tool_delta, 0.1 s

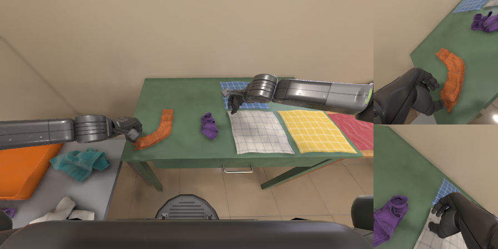R 214 447 428, 1 100 0, -1 0 100, 20, tips 15 29 124, 21 64 125, 4 65 125, -13 65 121, -28 67 109. L -218 479 299, 0 100 0, -20 0 -98, 30, tips 15 -24 125, 21 -69 126, 4 -69 126, -13 -70 122, -27 -72 109. Base. Head 0 52. Camera 1414, 0 80 60, 100 0 0

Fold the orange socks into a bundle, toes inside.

R500500500500500500499t500500500i500500500m500500499r500500500l500500500 L498500503501501517501t500500500i500500500m500501500r500500500l500500500 B500500500
